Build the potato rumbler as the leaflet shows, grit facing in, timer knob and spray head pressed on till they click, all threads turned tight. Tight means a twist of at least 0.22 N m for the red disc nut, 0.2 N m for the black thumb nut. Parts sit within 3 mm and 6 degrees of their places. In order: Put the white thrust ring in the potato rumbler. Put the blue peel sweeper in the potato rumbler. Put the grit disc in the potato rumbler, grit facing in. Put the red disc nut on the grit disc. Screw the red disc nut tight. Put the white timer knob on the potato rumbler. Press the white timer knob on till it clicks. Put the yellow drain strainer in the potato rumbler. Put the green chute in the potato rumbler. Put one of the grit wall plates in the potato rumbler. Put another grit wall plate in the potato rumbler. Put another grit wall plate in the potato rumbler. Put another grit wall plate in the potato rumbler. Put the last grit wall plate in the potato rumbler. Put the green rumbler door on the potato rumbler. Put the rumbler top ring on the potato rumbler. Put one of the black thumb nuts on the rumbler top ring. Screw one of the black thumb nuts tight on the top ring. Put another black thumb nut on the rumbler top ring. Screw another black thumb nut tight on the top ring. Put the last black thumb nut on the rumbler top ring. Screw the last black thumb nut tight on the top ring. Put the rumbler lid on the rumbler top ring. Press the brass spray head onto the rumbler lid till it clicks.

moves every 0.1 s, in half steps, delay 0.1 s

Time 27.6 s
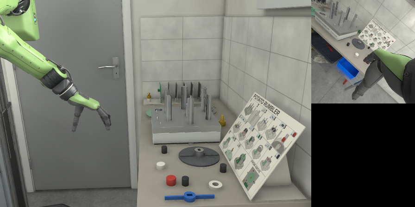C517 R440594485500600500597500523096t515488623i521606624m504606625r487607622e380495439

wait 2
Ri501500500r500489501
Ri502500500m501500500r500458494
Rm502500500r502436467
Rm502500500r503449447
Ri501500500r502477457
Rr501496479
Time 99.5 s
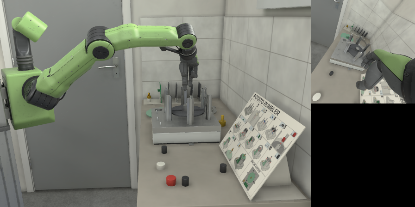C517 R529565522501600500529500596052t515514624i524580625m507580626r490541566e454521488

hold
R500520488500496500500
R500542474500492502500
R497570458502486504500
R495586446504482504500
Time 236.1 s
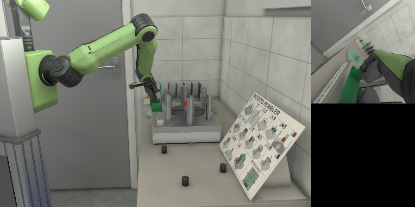C517 R497608612537591516495485599000t515539623i524550625m506552625r490543556e487512533

R508514492500508498500
hold
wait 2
Rt508547467i490468478m497474481
hold
R500500500500502500500
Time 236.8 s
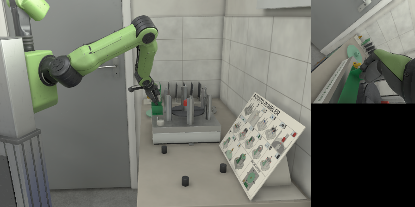C517 R498610611539591515498485599000t515539623i524550625m506552625r490543556e488513533

hold
R500500502500502500500
R500498502500502500500
hold
hold
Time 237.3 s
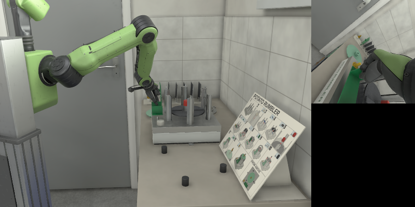C517 R498610611539591515500484599000t515539623i524550625m506552625r490543556e488513534

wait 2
R498502500
R498510500e500510502
R500522500e500522502
R500526502e500528500
R500518502e498520502
hold
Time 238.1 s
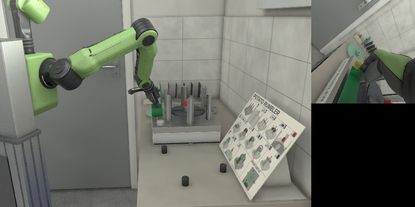C517 R498614611539591515500484599000t515539623i524550625m506552625r490543556e487517534

hold
hold
hold
hold
R500504500
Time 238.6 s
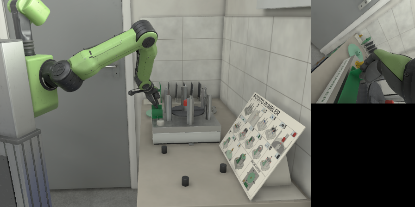C517 R498615611539591515500484599000t515539623i524550625m506552625r490543556e487517534

R500514500e500514500
R500520500e500522500
R498518500e500520500
Re498506502
hold
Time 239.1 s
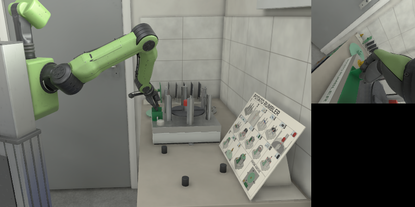C517 R498618611539591515500484599000t515539623i524550625m506552625r490543556e487520534

hold
R500500500
hold
Rt503527488i495482491m499486492
Rt499500500i500499500m500499500
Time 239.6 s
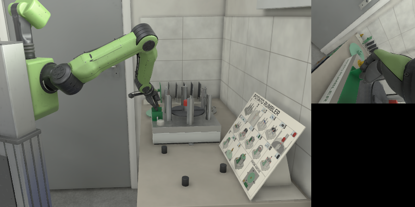C517 R498618611539591515500484599000t515539623i523550625m506552625r490543556e487520534

Rt500499500i500502500m501501500
Rt501498500i500503500m502503500
Rt501498499i500504499m500504499
Rt500494500i501511500m500508500r500499502
Rt500490500i500512500m500510500r500499505
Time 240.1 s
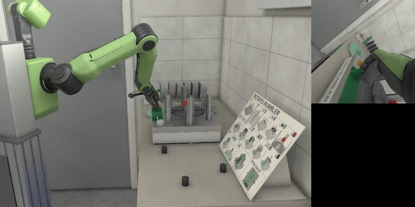C517 R498618611539591514500484599007t515534623i524556625m506557625r490543556e487520534

Rt500494501r500499505
Rr500499505
Rr500499505
R500494500502500498500m500501500r500499504
R500482500506498498500r500499503
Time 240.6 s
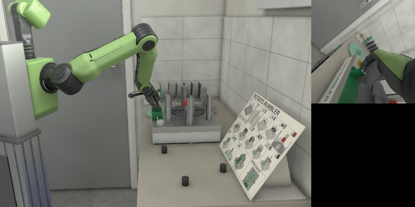C517 R498617611539591515500484599022t515528624i523565625m506565625r490541564e488520534

R498468498512498496500
R498454498516498494500
R498452498518498492500
R498460500514500492500
R498476500510502494500
